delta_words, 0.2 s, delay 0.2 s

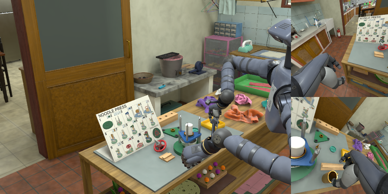R 368 814 1617, 0 100 0, -27 0 96, 39, tips 15 10 124, 14 84 126, 6 44 74, -10 40 66, -22 39 60. L 168 743 1106, 4 91 42, 100 0 -9, 15, tips 15 -26 124, 15 -68 125, 7 -43 74, -10 -40 66, -22 -39 59. Base. Camera 978, -1 37 93, 100 3 0

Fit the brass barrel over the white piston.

R right 19 down 43 near 1 cw 2 close 1t500500500i500500500m500500500r500500500l500500500 L right 0 open 1t500500500i500500500m500500500r500500500l500500500 B500500500
